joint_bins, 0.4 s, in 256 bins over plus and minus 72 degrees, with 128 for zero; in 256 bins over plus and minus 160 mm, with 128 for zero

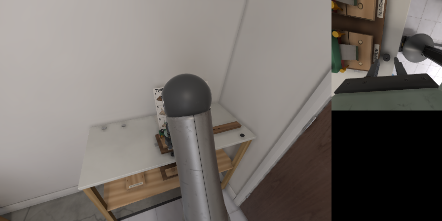R joints -8 23 -19 122 12 37 57, 456 -63 46, 0 -1 -100, -97 -25 0, 42. Torso joints 451. Base. Camera 16 123 677, 77 -25 -59, -31 -95 0

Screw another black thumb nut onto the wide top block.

138 127 140 128 121 127 86 97 128 128 128 128
